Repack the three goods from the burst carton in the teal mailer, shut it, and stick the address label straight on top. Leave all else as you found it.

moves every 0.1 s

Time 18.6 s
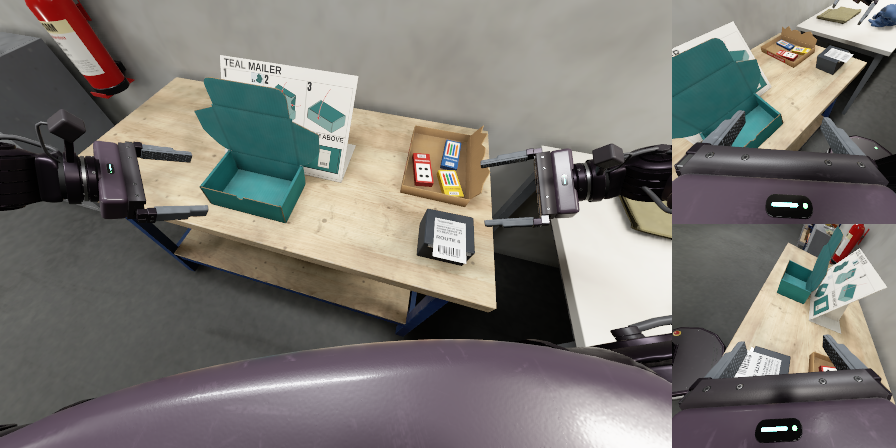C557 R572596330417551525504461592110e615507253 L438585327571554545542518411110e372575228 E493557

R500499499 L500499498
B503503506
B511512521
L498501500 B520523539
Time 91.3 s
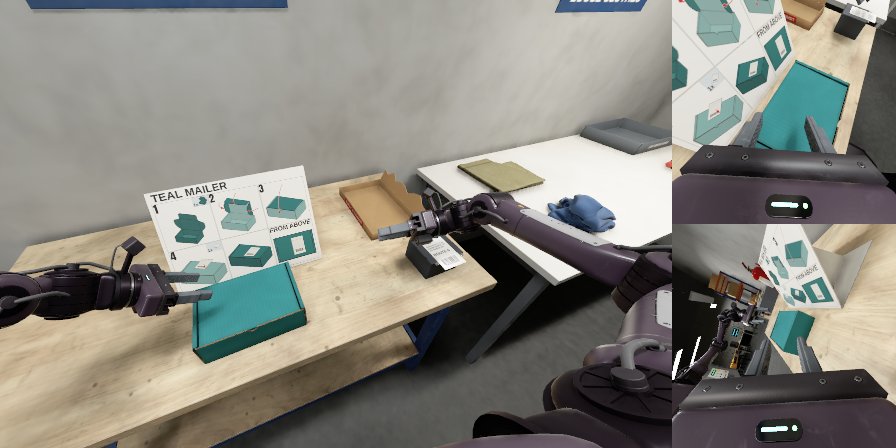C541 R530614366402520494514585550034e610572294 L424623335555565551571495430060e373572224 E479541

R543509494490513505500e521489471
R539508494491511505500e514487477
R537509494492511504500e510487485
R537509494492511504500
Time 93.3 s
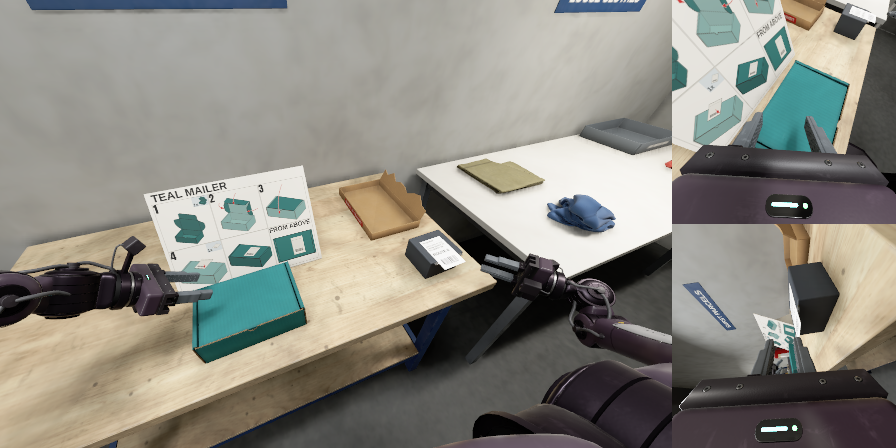C541 R598632359415507552504600492027e619580270 L424623335555565551571495430060e373572225 E479541

R487520505
R483517507
R482510509
R482505510
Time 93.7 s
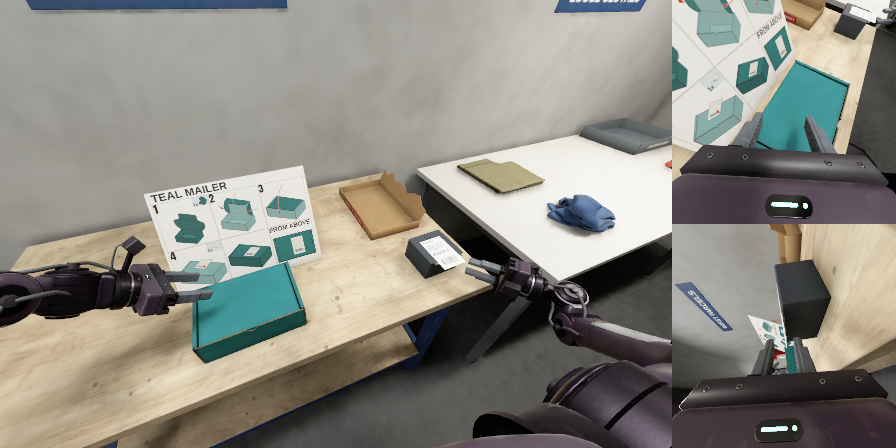C541 R591639364415507552504600492027e617583272 L424623335555565551571495430060e373572225 E479541

R483503509
R486501506
R490500504
R494499502
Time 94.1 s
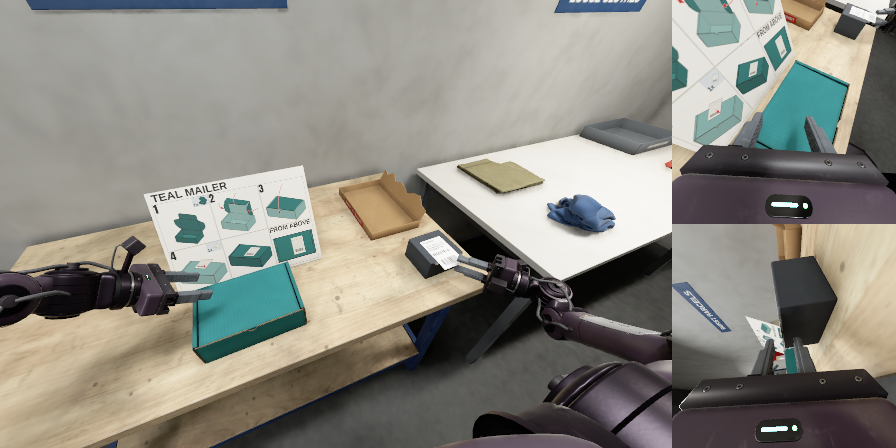C541 R585640367415507552504600492027e617582274 L424623335555565552571495430060e373572224 E479541

hold
hold
R500498498500500500493
hold
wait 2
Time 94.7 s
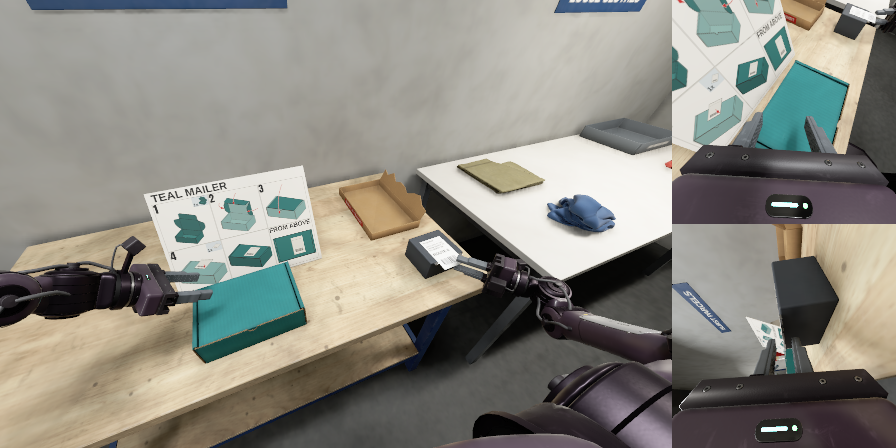C541 R585640367415507552504600492020e617582274 L424623335555565552571495430060e373572225 E479541

R500499499500500500493
hold
R499499498500500500495
hold
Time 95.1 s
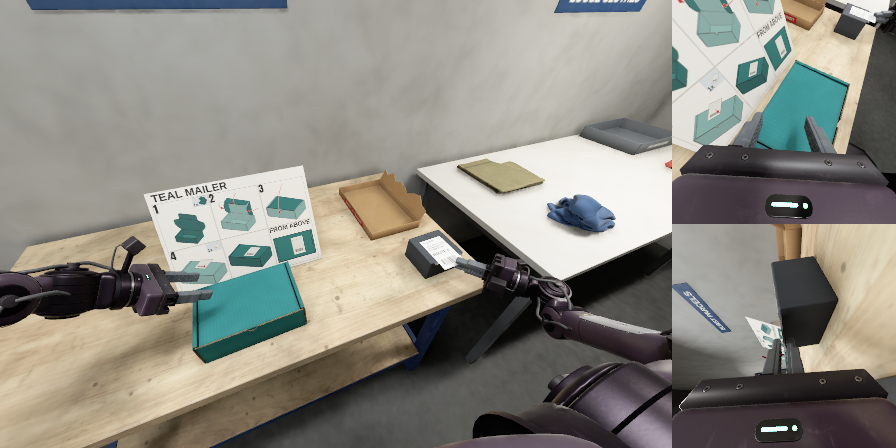C541 R585640367415507552504600492007e617582274 L424623335555565552571495430060e373572225 E479541

R500499499500500500497
hold
R500501499
hold
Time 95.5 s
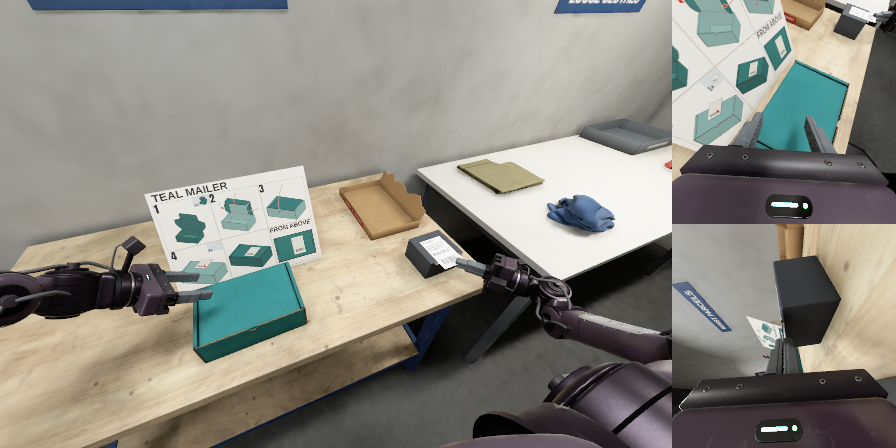C541 R585640367415507552503600493001e617583275 L424623335555565552571495430060e373572225 E479541

hold
R501495495
R504487491
R507475483
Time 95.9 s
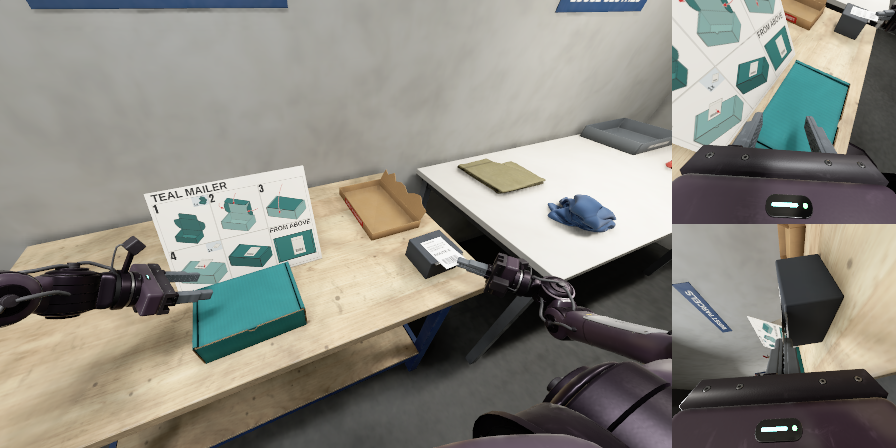C541 R586637365415507552503600492000e618579273 L424623335555565551571495430060e373572224 E479541

R507466480
R500467481501500500500
R490472483502501500500
R473481486503501501500 L499500500
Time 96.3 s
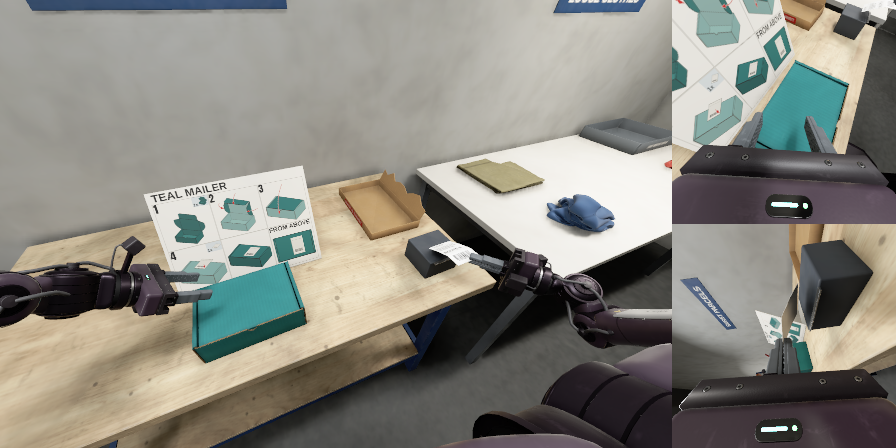C541 R586624358416507553504600493000e620561280 L424622335555565552571495430060e373572225 E479541

R459491489503501501500e492474521
R452496490504502501500e494482512
R450497489505502501500e496489505
R450498489504501500500
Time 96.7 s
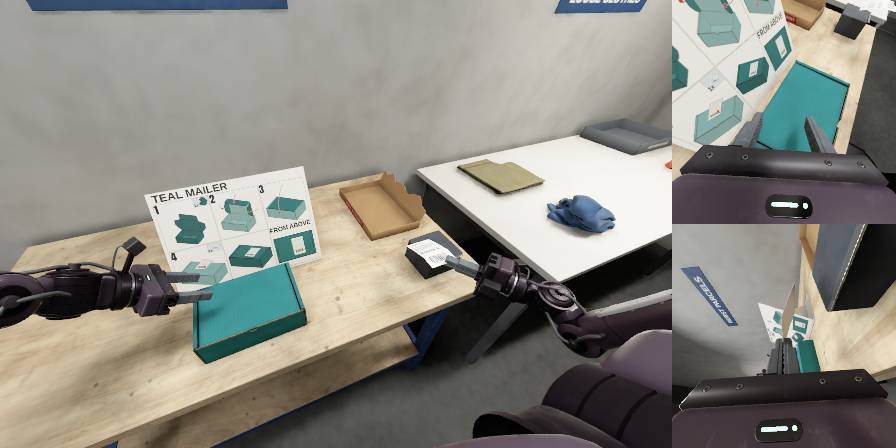C541 R566623354417503556502600498000e617552286 L424623335555565551571495430060e373573224 E479541

R450499491504501500500
R449499491504502500500
R450499490504502500500
R450499491504501500500
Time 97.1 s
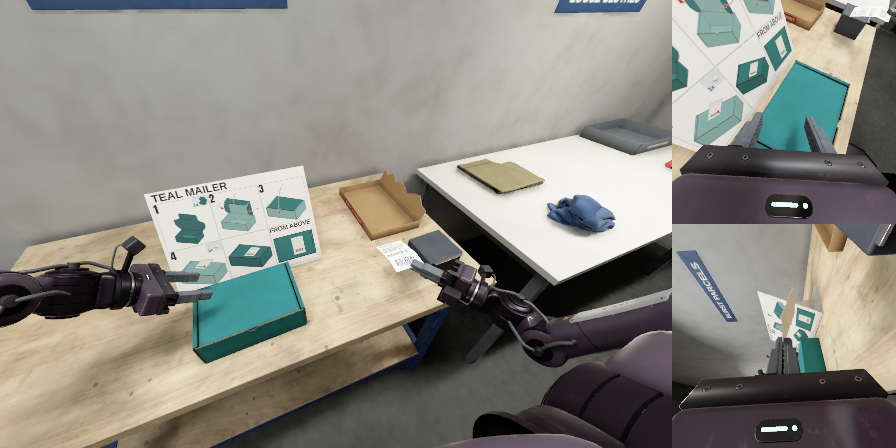C541 R544622350419499558502600504000e618554285 L424623335555565551571495430060e373572225 E479541

R450499491504501500500
R451499491504502500500
R451499491504502500500
R451500491504502501500
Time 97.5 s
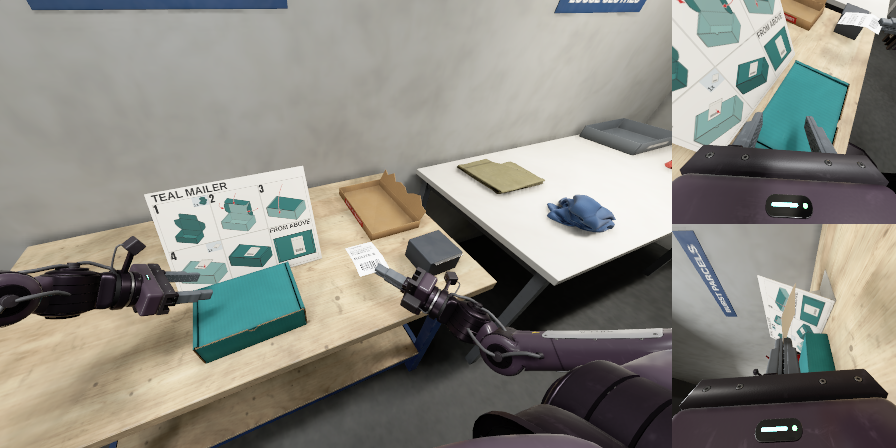C541 R521622347421495560502599511000e621572274 L424623335555565552571495430060e373572225 E479541

R450500491503502501500 L500499499501500500492
R450500491502501500500 L500498501501499500500
R451500490 L501497503501498501500
R451501489 L502497504501497501492
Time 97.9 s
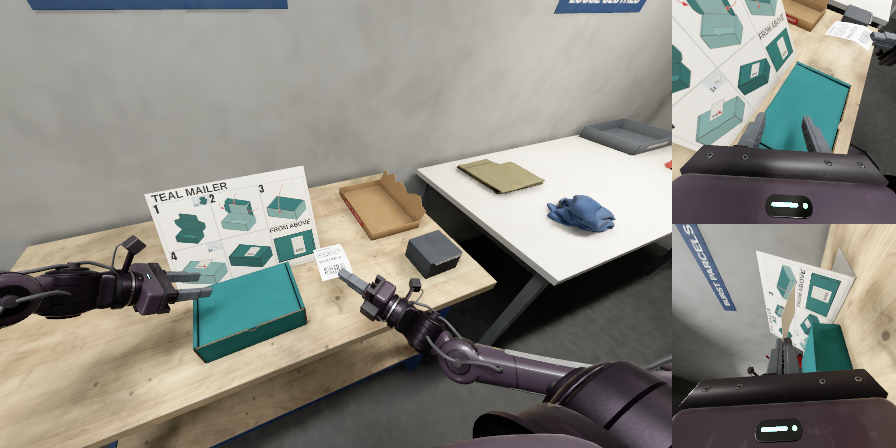C541 R499622343422492562501599515000e614593267 L424622336554565553572496431052e373572225 E479541

R451501488499499500500 L502496503501497501492
R450501486496498500500 L501496503501498501492
R449502485493497499500 L501496503502498500492
R449502484491496499500 L501497503502497500492
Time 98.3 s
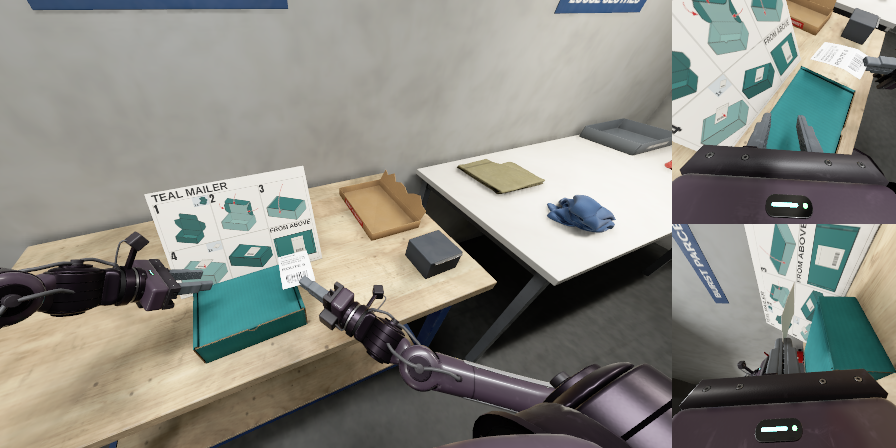C541 R480622338421494561501599511000e601609267 L424621338552565556575498433036e373573225 E479541

R451502483490495499500 L501497503501497501492
R454502483490495499500 L502496503501498501492
R460501485491495499500 L502496503501498501492
R474500490493497499500 L502497501501499501492
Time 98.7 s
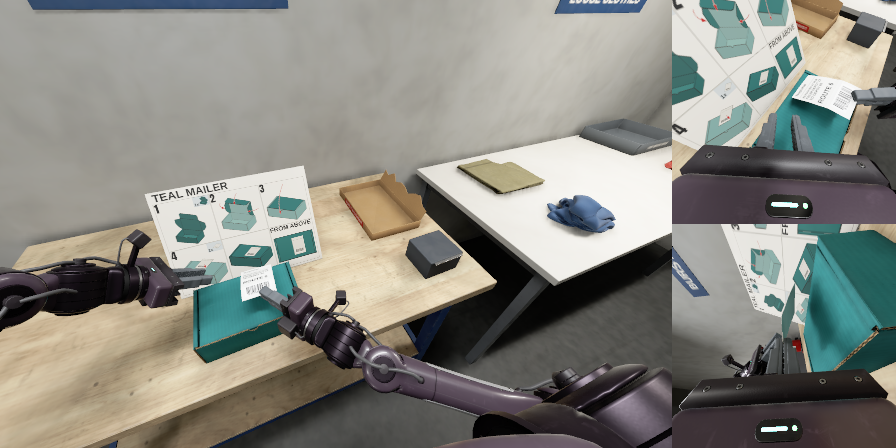C541 R456623331416505554503600495000e587619269 L425620340549564559578500437020e374573225 E479541

R488500495 L501498500500500500492
R497500497499499500500 L501499499500500500493
L502499499500500500495
R502499500
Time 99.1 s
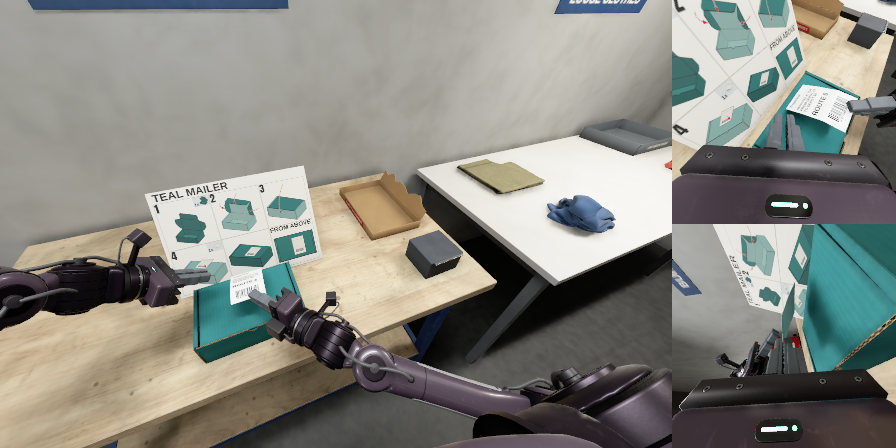C541 R453623329415507553503600492000e584620270 L425619340548564559578500437005e374573225 E479541

L501500500500500500497
hold
L501499499
R502500500 L502499499
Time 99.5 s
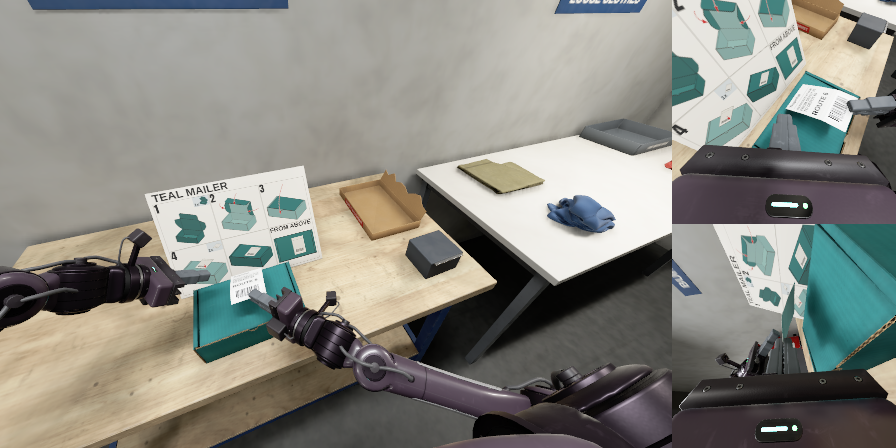C541 R453623330415507553503600492000e584620270 L425619340549564559578500437000e374573225 E479541

hold
hold
hold
R502506499 L515504506
R503513498 L528509513e507507523
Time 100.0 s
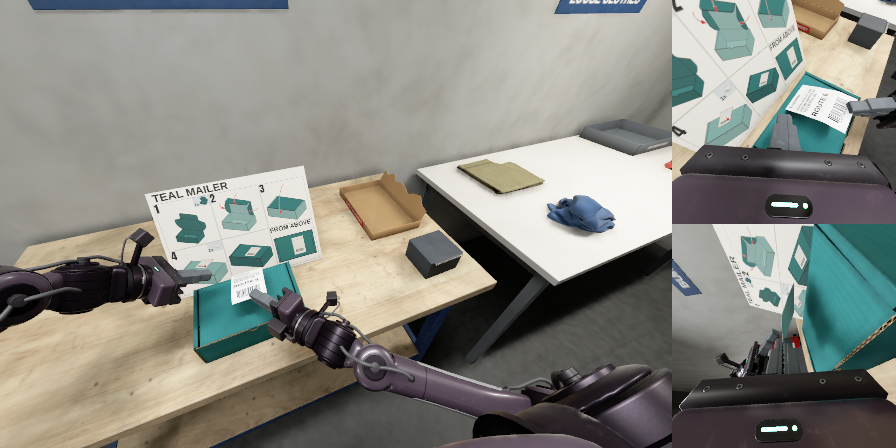C541 R453624330415507553503600492000e585620270 L428620341549564559578500437000e375574227 E479541

R503516499 L533512516e509508526
R503517499 L531511516
R502516497 L528513513
R501514496 L523515510
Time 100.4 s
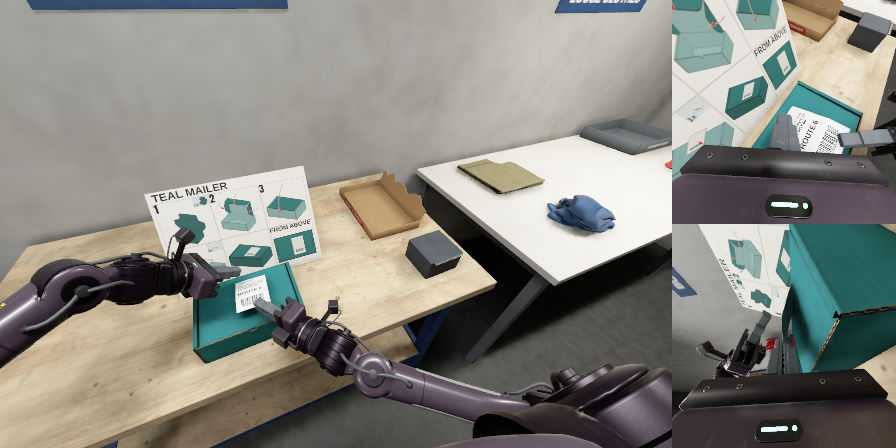C541 R454632329415507553503600492000e584621267 L441626348549564559577499437000e378578237 E479541

R501508498 L514520505
L505523502
L502521500
R500499499500500500514 L501515499
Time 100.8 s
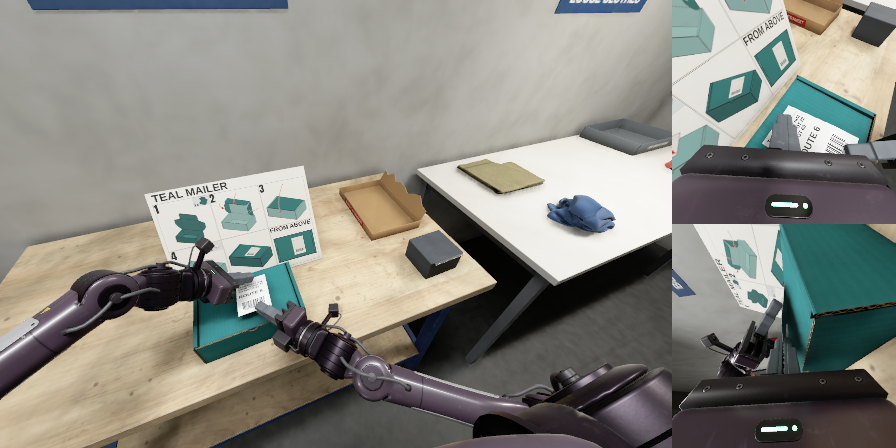C541 R454634329415507553503600492000e584621267 L445636350549564559578499437000e381582240 E479541

R501497499 L500507498
R501495499 L500503498500500501500
R501495499
R502497497
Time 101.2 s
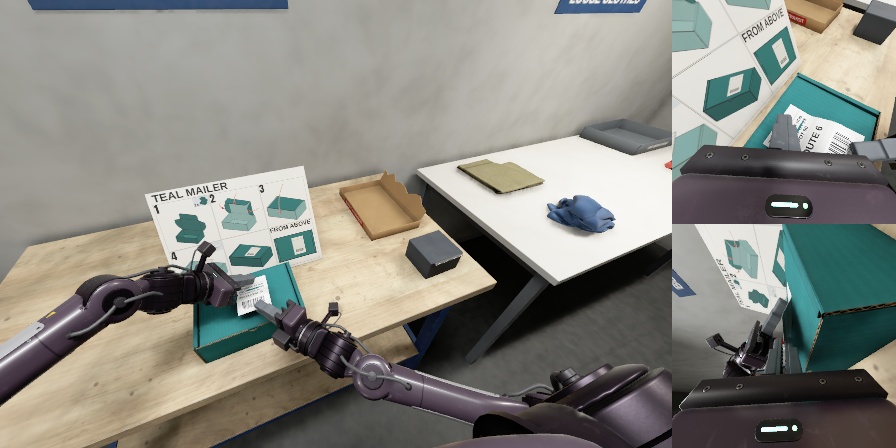C541 R454633329415507553503600492011e584621268 L445637350548564560577500437000e381583240 E479541

R506498489
R513495480
R530492482 L500503498
R544489492499500499515 L501503497
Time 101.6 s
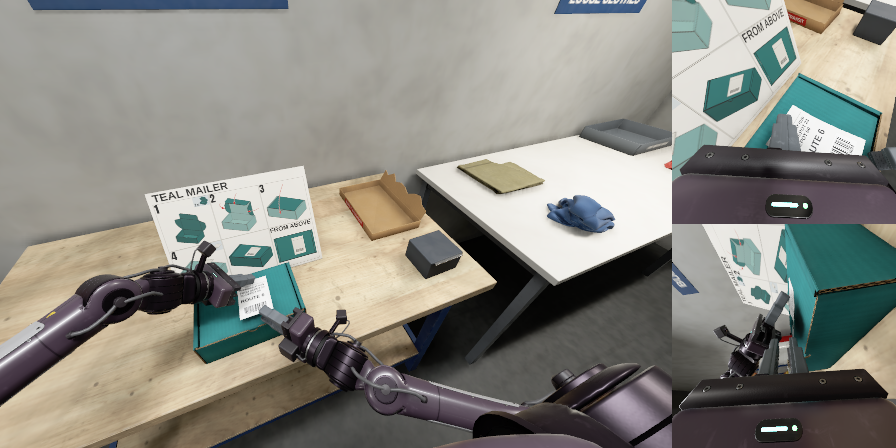C541 R461631323415507553503600492014e592617264 L445637350549564560577500437000e382583240 E479541

R548485505495500498500 L504503491
R545483515491500496522 L507503483
R543482522488500495500 L508503479
R542482525486500494527 L508503478
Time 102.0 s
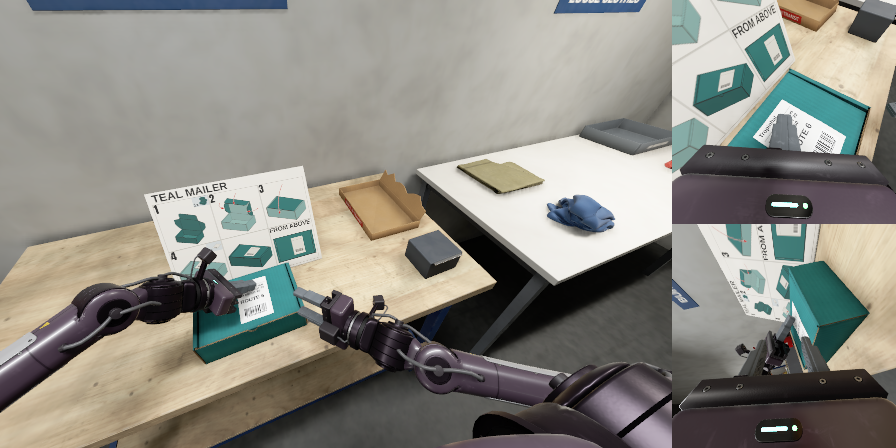C541 R478625327416516551508598482049e610597270 L446637346548564560577501437000e379583236 E479541

R541481526485500494500 L508503477
R538482524486501494500 L509503477
R523488513491500496500 L509503477
R507496503 L508502477
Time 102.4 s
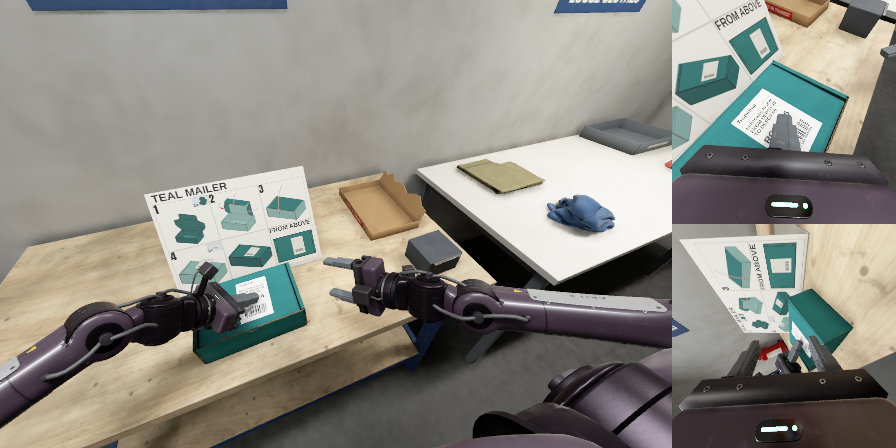C541 R496618338418535546517591461070e619566280 L450637335548564560578501437000e377583230 E479541

L508502477
L507500479
L502491485
L494480491500500500514
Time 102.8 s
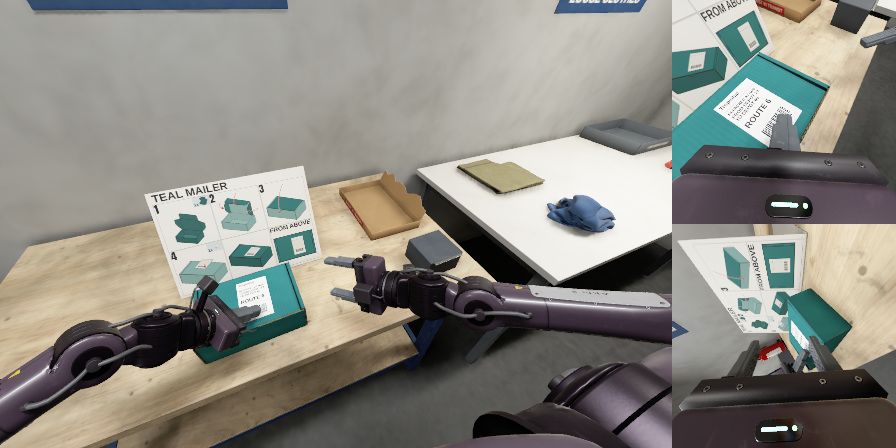C541 R496618338418535546517591461070e619566281 L453636328548564560578500437000e376582225 E479541

L483477492
L473479490500500500533
L465483487
L461485485500500500540
